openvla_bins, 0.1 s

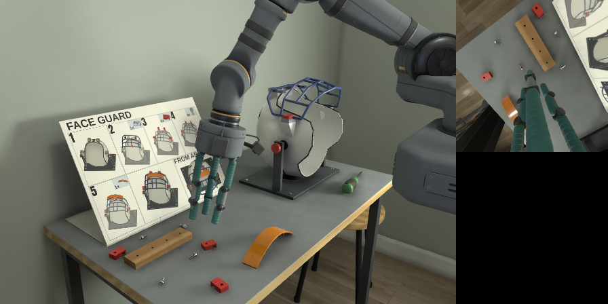R -50 132 834, -21 96 20, -84 -28 46, 40. Camera 472, 0 -95 -31

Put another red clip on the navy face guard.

128 132 129 128 128 128 80
